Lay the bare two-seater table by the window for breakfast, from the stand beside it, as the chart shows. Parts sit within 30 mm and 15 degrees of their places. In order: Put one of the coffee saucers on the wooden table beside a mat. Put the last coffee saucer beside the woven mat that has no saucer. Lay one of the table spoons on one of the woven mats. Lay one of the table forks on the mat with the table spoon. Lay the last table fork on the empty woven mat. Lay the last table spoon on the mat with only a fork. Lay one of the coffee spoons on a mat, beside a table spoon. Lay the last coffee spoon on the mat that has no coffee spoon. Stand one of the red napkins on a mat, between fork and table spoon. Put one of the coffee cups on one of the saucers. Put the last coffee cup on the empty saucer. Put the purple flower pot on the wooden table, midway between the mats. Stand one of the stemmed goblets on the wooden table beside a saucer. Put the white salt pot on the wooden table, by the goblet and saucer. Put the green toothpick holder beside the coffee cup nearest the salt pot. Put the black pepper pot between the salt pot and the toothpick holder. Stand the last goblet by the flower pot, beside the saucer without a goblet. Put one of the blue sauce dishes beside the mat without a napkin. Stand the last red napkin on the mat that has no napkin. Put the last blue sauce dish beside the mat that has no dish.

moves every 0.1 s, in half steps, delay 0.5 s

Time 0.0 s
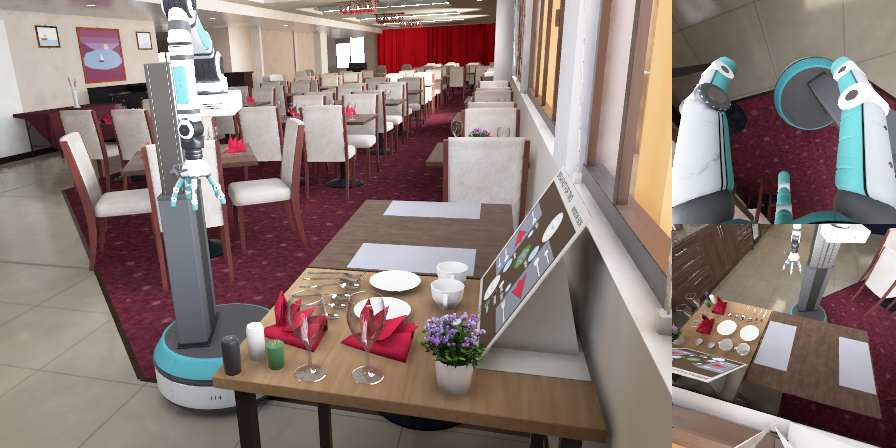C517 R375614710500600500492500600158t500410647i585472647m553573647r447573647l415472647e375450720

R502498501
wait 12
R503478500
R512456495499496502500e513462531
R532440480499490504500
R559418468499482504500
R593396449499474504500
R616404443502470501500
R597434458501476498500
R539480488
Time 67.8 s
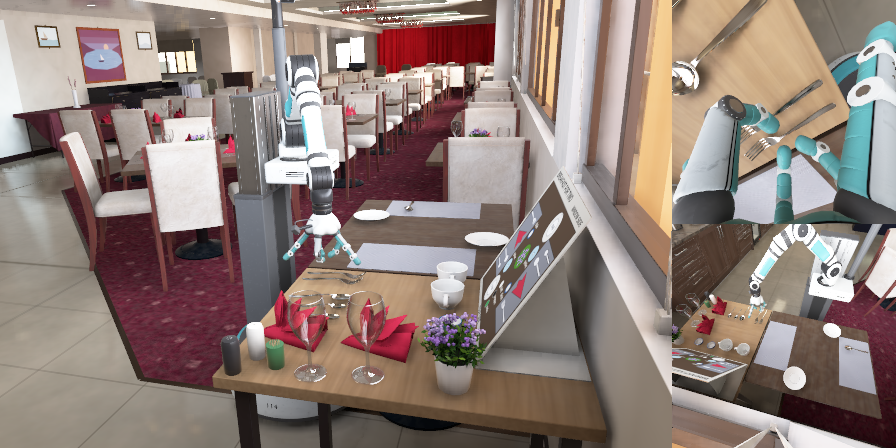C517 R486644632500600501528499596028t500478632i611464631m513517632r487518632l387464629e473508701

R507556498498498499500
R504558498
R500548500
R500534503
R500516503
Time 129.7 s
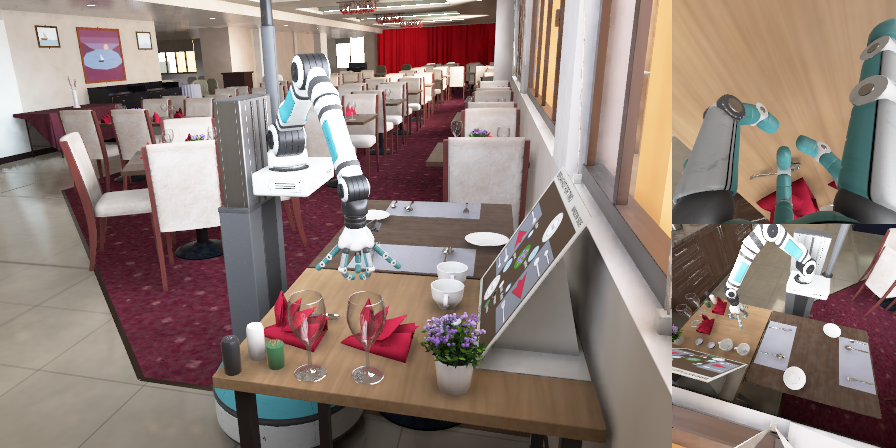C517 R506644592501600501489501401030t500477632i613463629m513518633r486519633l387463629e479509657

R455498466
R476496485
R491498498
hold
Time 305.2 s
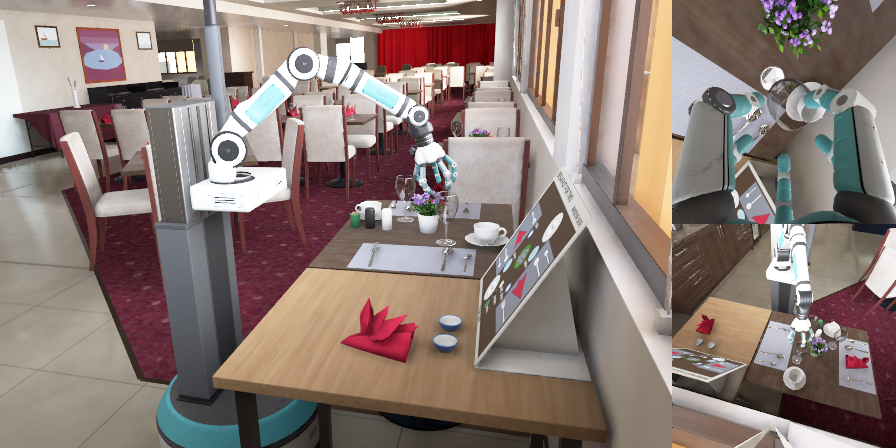C517 R583603701531595503584475452085t500450647i547485647m530541647r470541647l452485647e472499688

R487536396497510510500i504499501m502503501l496499501
R487536396498510512500
R487536396500510510500
R485536395500510510500
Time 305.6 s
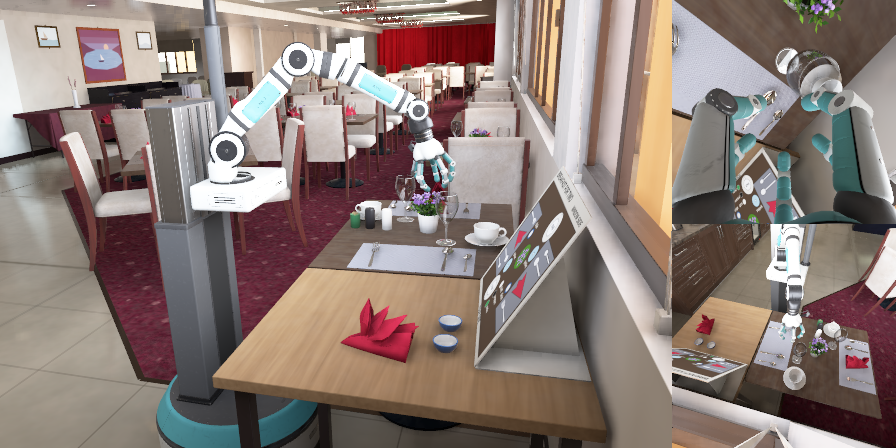C517 R580604685525597501582479447068t500457646i540487646m525534646r475534646l460487646e472500682

R487536396500510510500
R487536396500510510500
R487536396501510508500
R487538396501510508500
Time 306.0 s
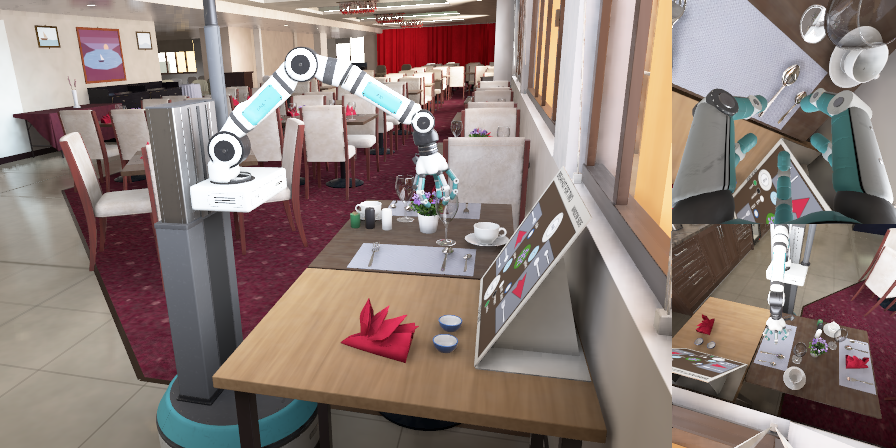C517 R577612663517599499580485442074t500455647i542486646m526536647r474536647l457486646e477504673

R487538396502510510500
R487540399502508510500
R489552416502508507500
R491564436501508506500
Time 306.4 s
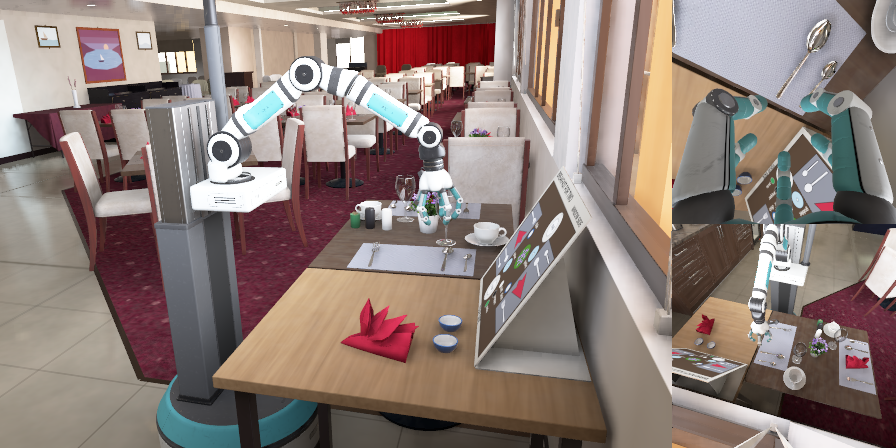C517 R575620640509600498576491436074t500455647i542486646m526536646r474536647l457486646e481512662

R495562462500504503500
R495550483
R497528497
hold
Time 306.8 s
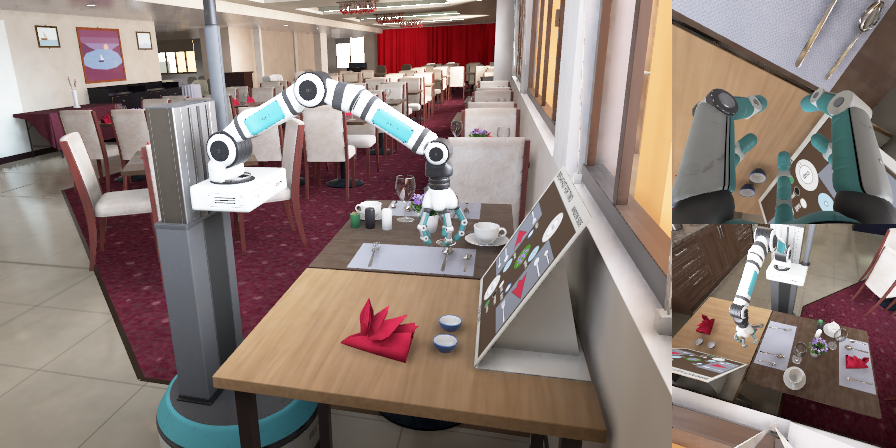C517 R572628620503600500573498431074t500455647i542486646m526536646r474537647l457486646e484522654

hold
hold
hold
hold
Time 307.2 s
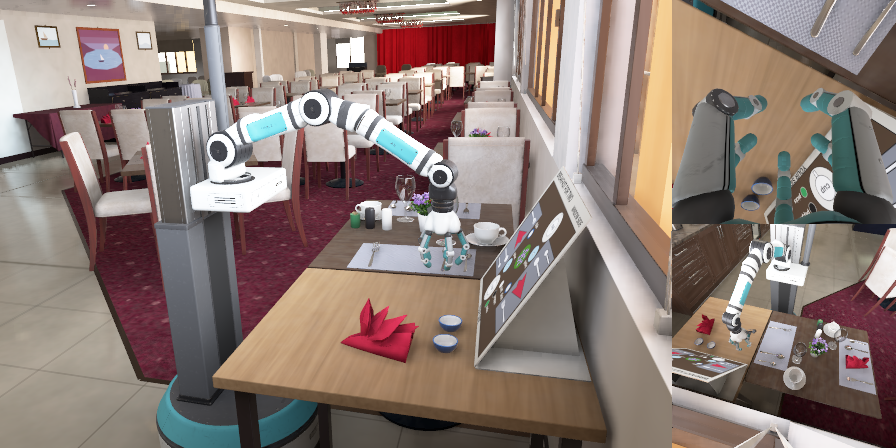C517 R571642611500600501570501429074t500455647i542486646m526536646r474537647l457486646e488533648

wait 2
B499496500
B497484500
B494469500
R495498493 B491457500
B490451500
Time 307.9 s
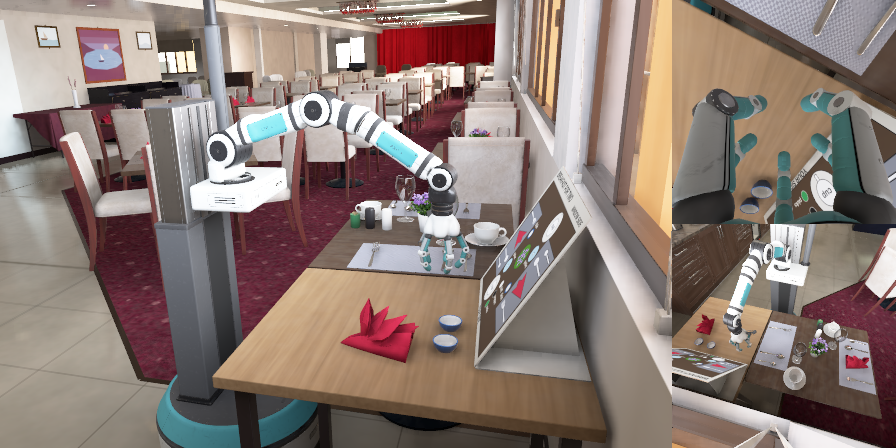C517 R571643611500600500570500429074t500455647i542486646m526536646r474537647l457486646e488533648

B491453500
B493463500
B496477499
B500490499
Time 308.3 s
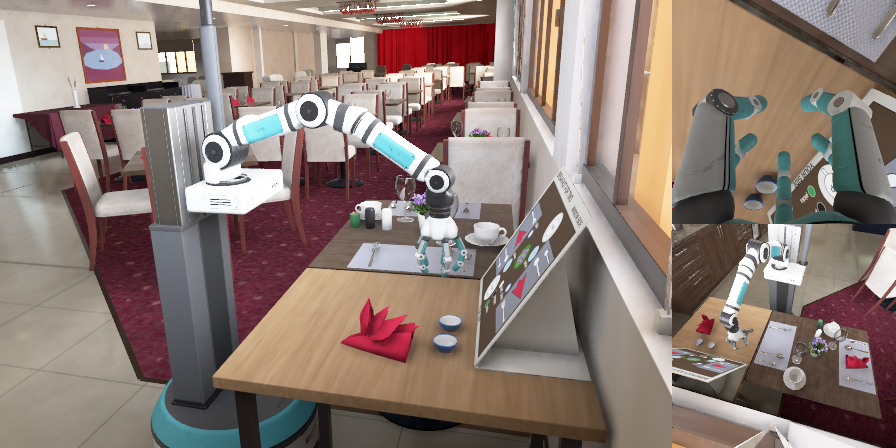C517 R566643600500600500570500429074t500455647i542486646m526536646r474537647l457486646e482533637

B505489500
B512477500
B519463500
B523454500
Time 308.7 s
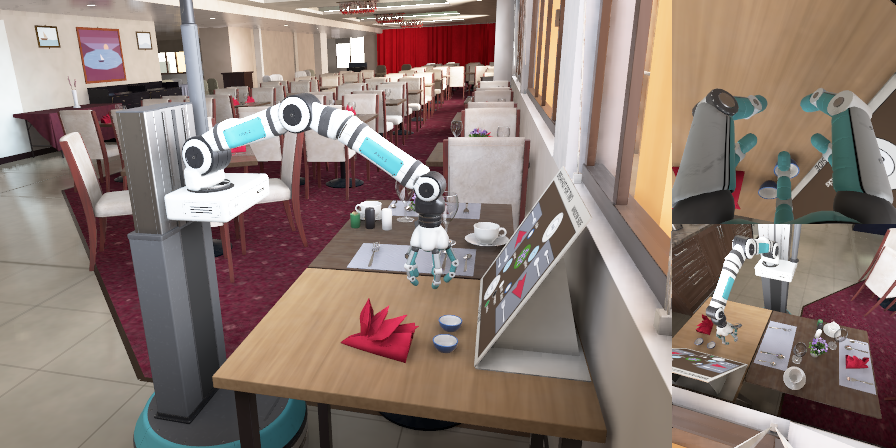C517 R558643585501600501570500429074t500455647i542486646m526536646r474537647l457486646e475533622

B525451500
B523454500
B519462500
B513474500
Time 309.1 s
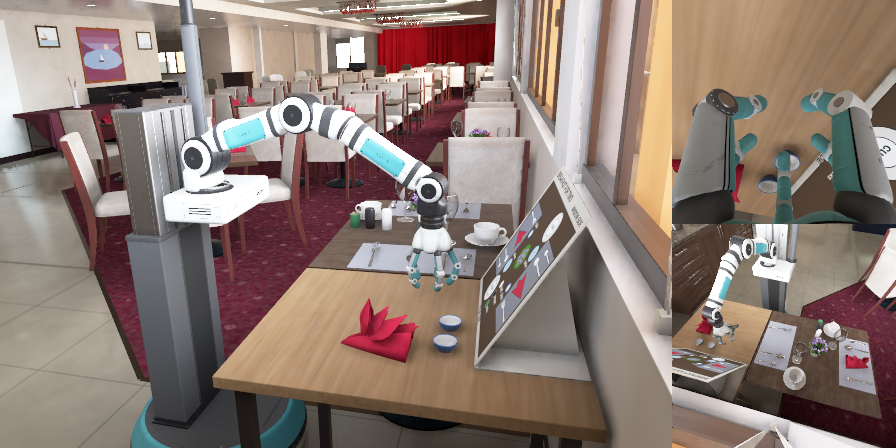C517 R560642579500600500570500429074t500455647i542486646m526536646r474537647l457486646e476534617

B506488500
hold
hold
hold
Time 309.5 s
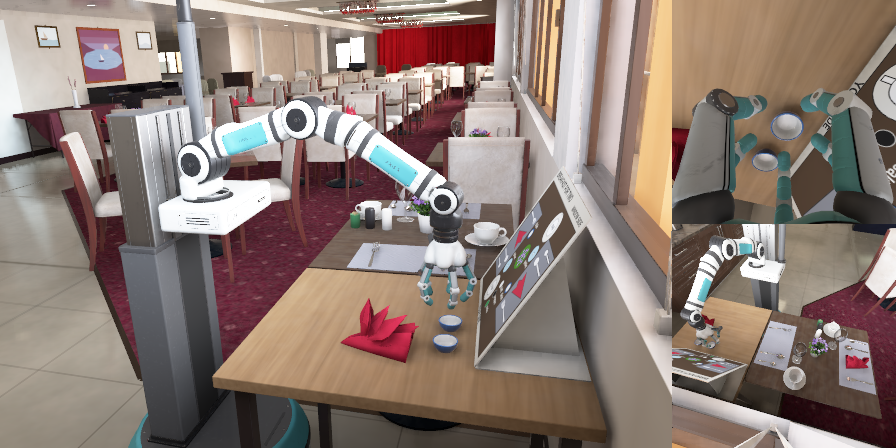C517 R564643553500600501570500429074t500455647i542486646m526536646r474537647l457486646e481533591

hold
hold
hold
hold
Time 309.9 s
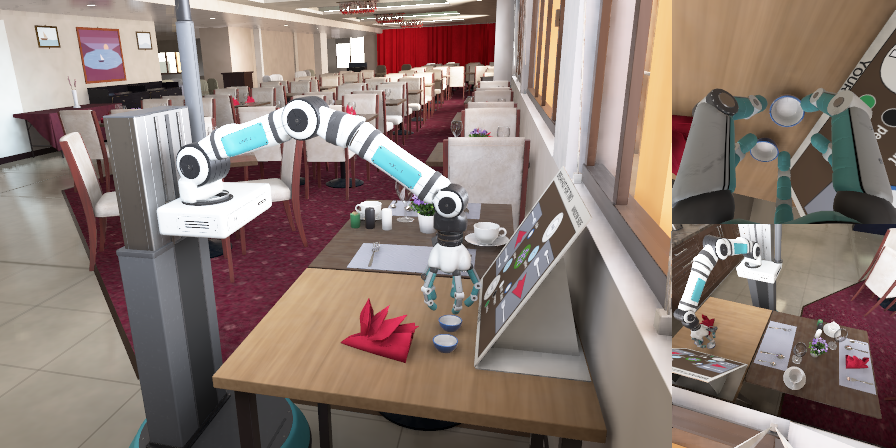C517 R564642551500600500570500429074t500455647i542486646m526536646r474537647l457486646e481533587

R500518500
R504538498
R506552499500502500500
R503552500
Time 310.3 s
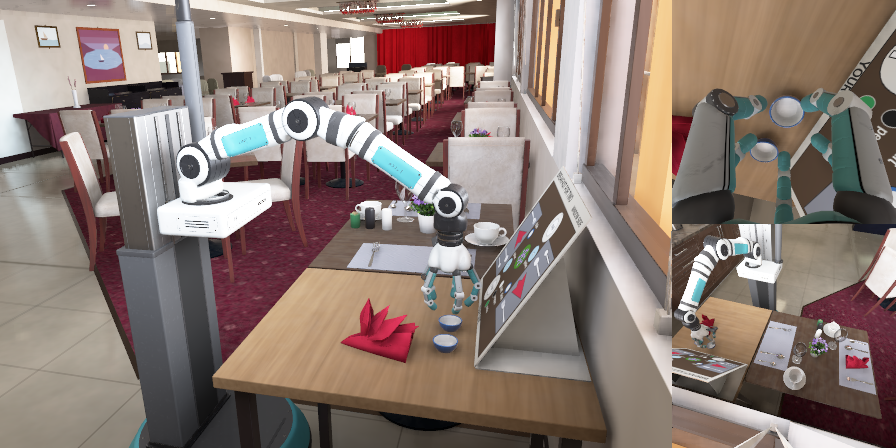C517 R565643550500600500570500429074t500455647i542486646m526536646r474537647l457486646e481533587

R500544500
R497532500
R497516500
hold
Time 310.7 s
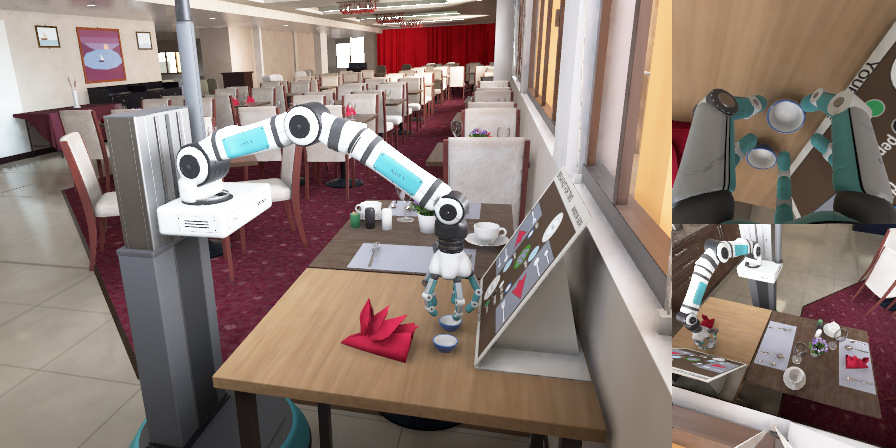C517 R566650550500600500570500428074t500455647i542486646m526536646r474537647l457486646e483539587

hold
hold
hold
Rt500504500i497501500m498497500r502497500l503501500
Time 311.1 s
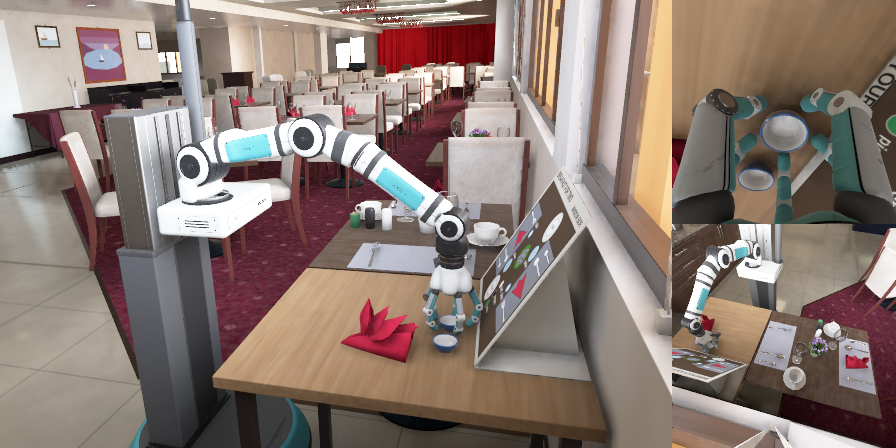C517 R566657550500600500570500428074t500455647i542486646m526536646r474537647l457486646e484544586

Rt500505500i496501500m497496500r503496500l504501500
Rt500505500r503496500l504501500
Rt500505500i496501500m497496500r503496500l504501500
Rt500505500i496501500m497496500r503496500l504501500
Rt500505500i496501500m497496500r503496500l504501500
Rt500505500i496502500m497496500r503496500l504502500
Rt500505500i496502500m497496500r503496500l504502500
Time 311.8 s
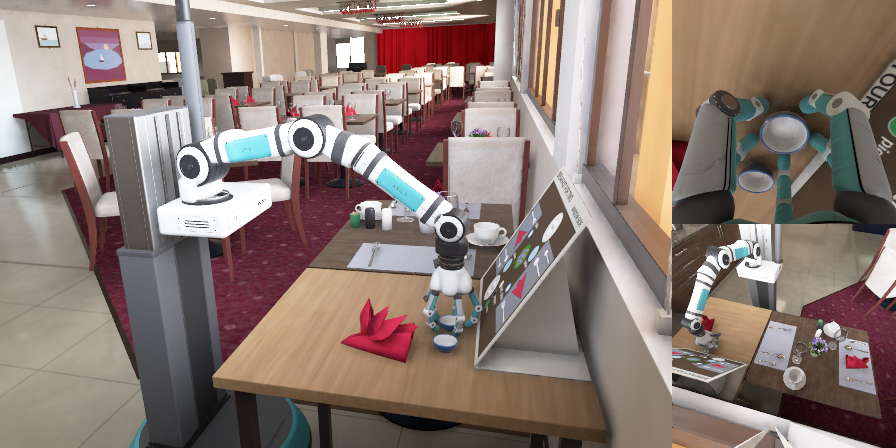C517 R566658550500600500570500428066t500460647i539487646m524533646r476533647l461487646e484544586

Rt500502500i496501500m497496500r503496500l504502500
Rt500499500i496501500m501500500r500499500l504501500
Ri501500500l501500500
Rt500505498i496501499m497495498r504495498l504501499
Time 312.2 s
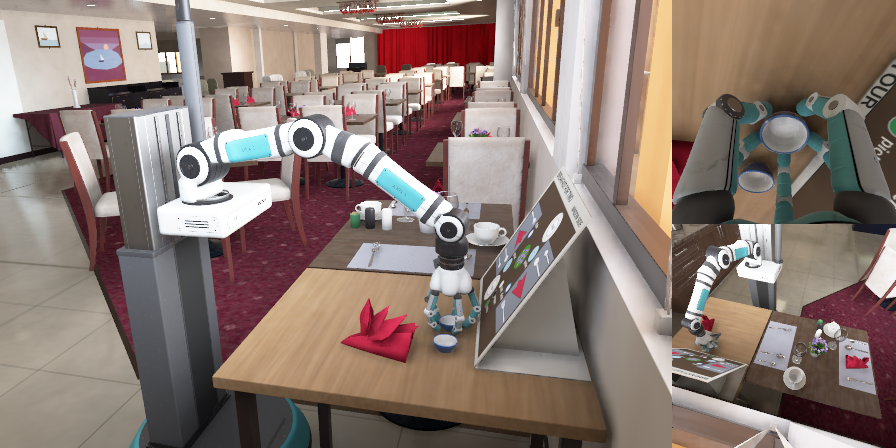C517 R566658550500600500570500428056t500465647i536488646m521529646r479529647l464488646e484544586

Rt500509497i491503496m493491496r507491496l509503496
Rt500511496i487504495m491488495r509488494l512504495
hold
Rr508489495
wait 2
R497480503
R497462510
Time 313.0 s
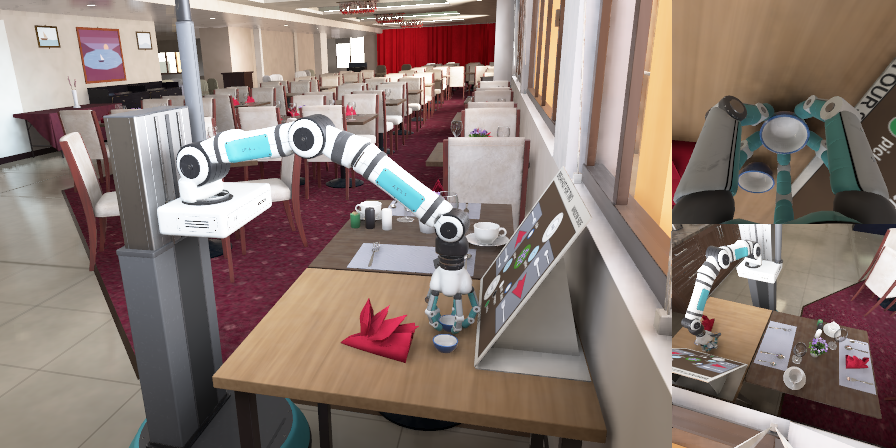C517 R566658550500600500570500428050t500467646i532489646m520527646r481526646l469490646e484544586

R495456532
R490464559
R489472586
R486478602
R485484609
R485488609
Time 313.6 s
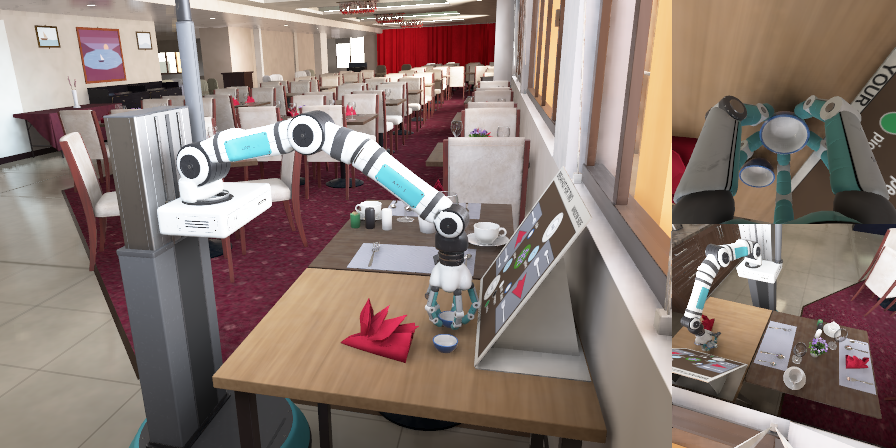C517 R565653552500600500570500428050t500467646i532489646m520527646r481526646l469490646e483538588

R484492611
R484494611
R485494609
R484496608
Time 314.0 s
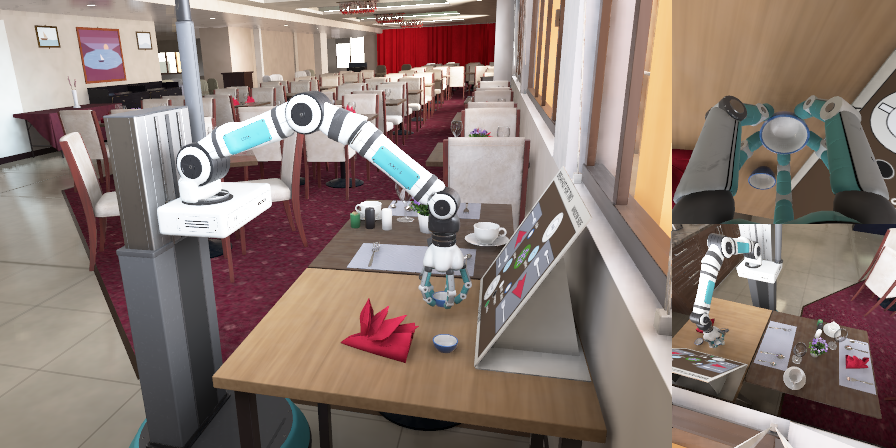C517 R564648568501600500570500428050t500467646i532489646m520527646r481526646l469490646e482529595

R485496609
R485498609
R485498609
R483498610
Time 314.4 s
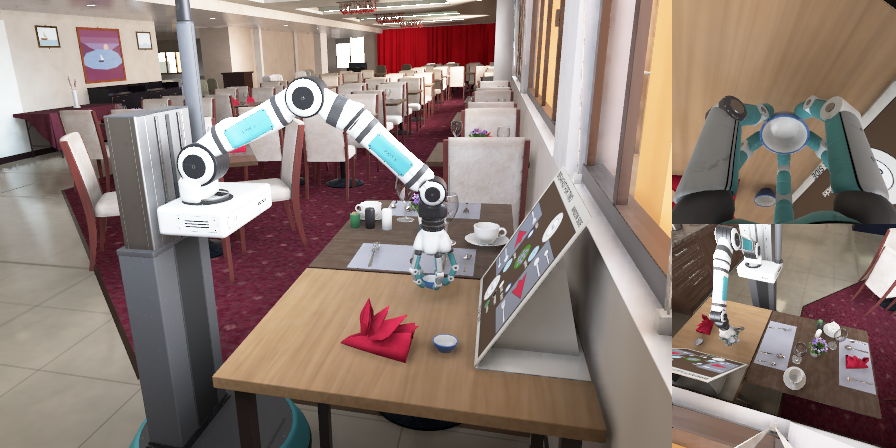C517 R560646596500600500570499428050t500467646i532489646m520527646r481526646l469490646e481520610

R483498610
R484496608r508490496l511502497
R485496609
R485496609
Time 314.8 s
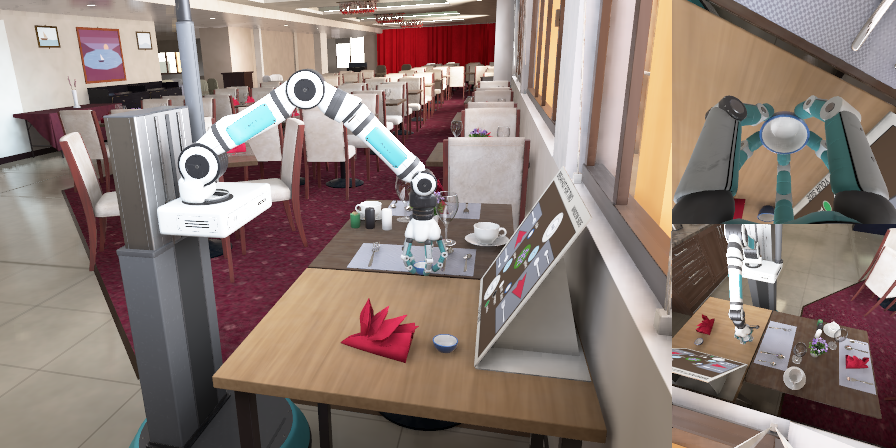C517 R558646617500600500570499428050t500467646i532489646m520527646r481526646l469490646e480517619

R484498608
R484498608
R485498609
R485500609500500500500
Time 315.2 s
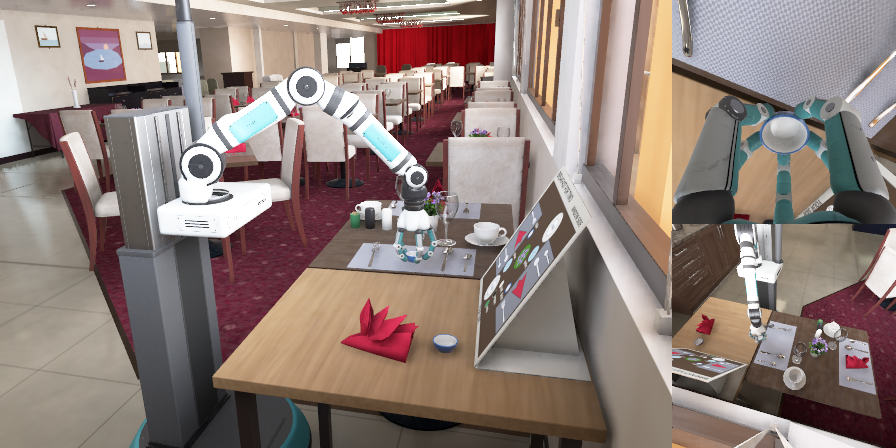C517 R555646644500600500570500428050t500467646i532489646m520527646r481526646l469490646e478516634

R485500609
R485502609
R484504608
R484508608
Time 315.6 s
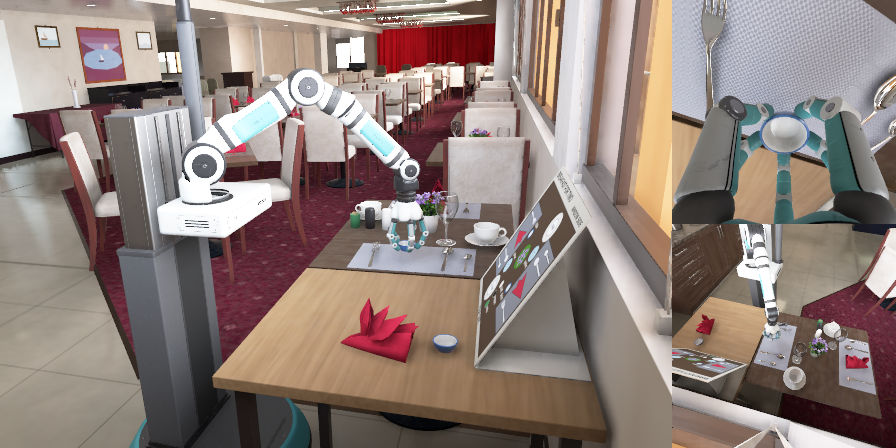C517 R552646665500600500570500428050t500467646i532489646m520527646r481526647l469490646e477517643

R485510601
R486514590
R490522569
R492530548
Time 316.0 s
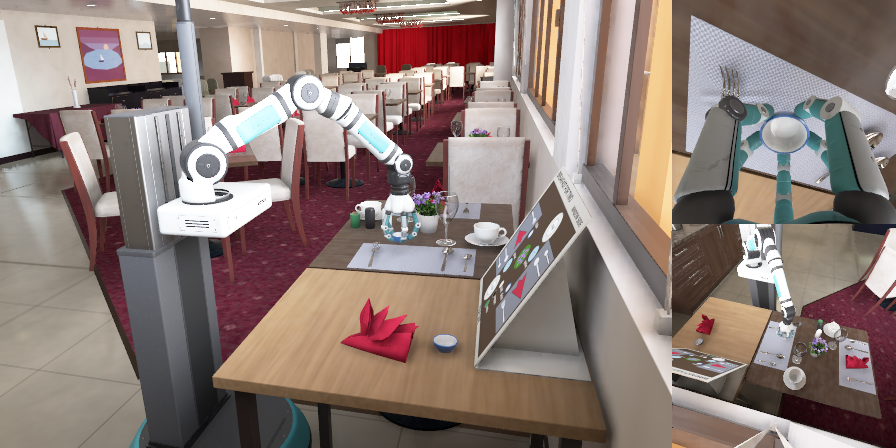C517 R550647690500600499570499428050t500467646i532489646m520527646r481526647l469490646e476522655

R495532522
R498528506m493489495l511503495
R498514499
R498502499
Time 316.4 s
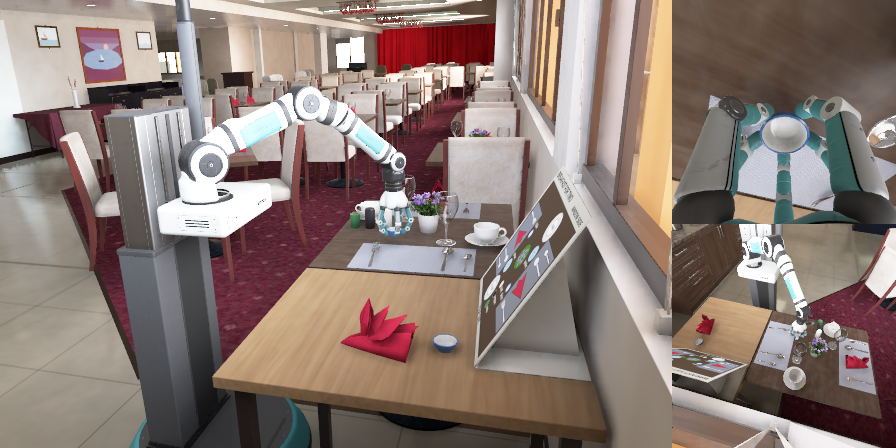C517 R547650712500600499570499428050t500467646i532489646m520527646r481526647l469490646e474531666

hold
hold
hold
hold
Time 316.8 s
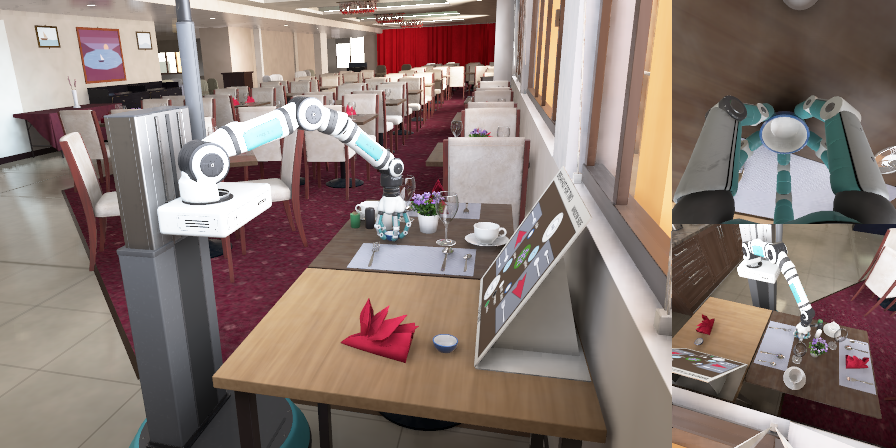C517 R546657719500600499570500428050t500467646i532489646m520527646r481526647l469490646e475539670

R497496497
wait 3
Rt500505498i494502498m496494498r504495498l505501498
Rt500501500i499500500m500499500r500499500l501500500
Rt500499500i501500500m500501500r500501500l499500500
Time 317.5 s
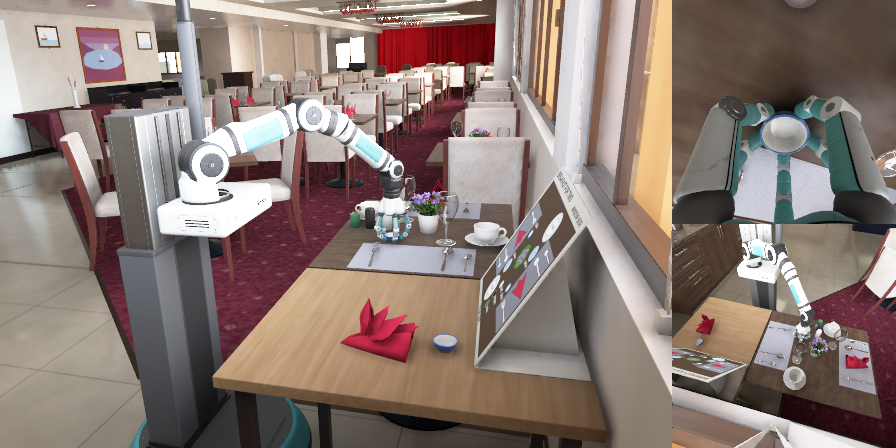C517 R546658718500600500570500428050t500467646i532489646m520527646r481526647l469490646e475539670

Rm500501500r500501500
Rt500499500i501500500m500501500r500501500l499500500
Rt500499500m501501500r499501500
Rt500495500i505498500m503504500r497504500l496498500
Rt500493500i507498500m504505500r495506500l494498500
Ri506498500l494498500
Ri502499500r498503500
hold
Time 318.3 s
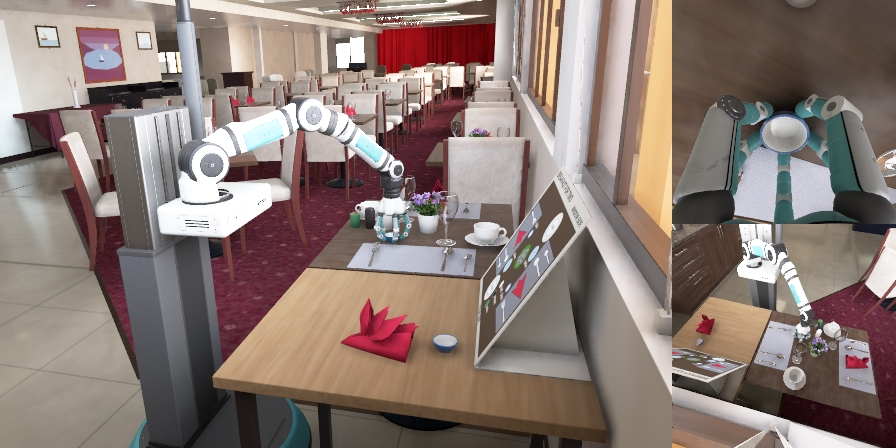C517 R546657718500600500570500428054t500465647i534489646m521529647r480528647l467489646e475539670

R497498497
Rr500500499
hold
hold
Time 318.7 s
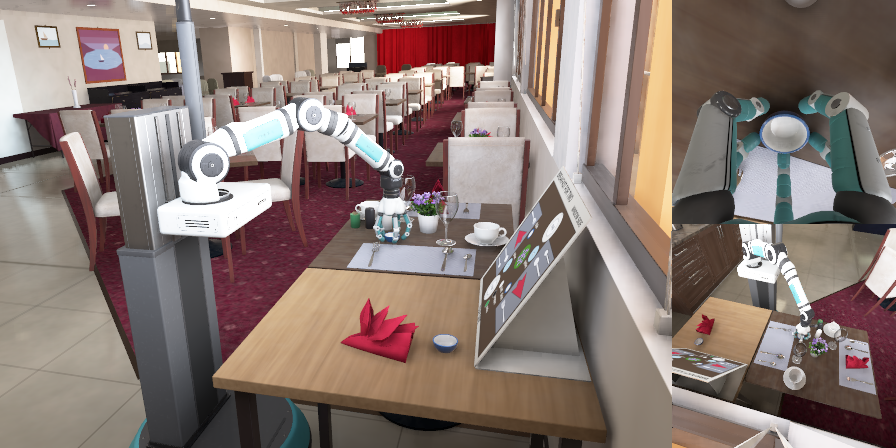C517 R546657718500600500570500428067t500458647i540487647m524533647r475533647l462488646e475539670

R498484499
R498468499
R498460499
R498464499
R498478499
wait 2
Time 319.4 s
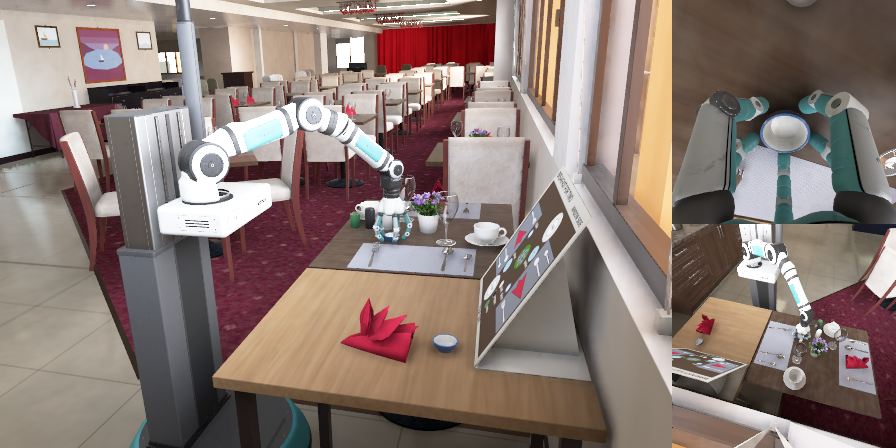C517 R546657718500600500570500428068t500458647i540487647m525534647r475534646l460487646e475538669

hold
Ri501500500l499500500
Rt500493502i510497502m504506502r496506502l490497502
Rt500478504i530491503m513518503r487518504l468490503
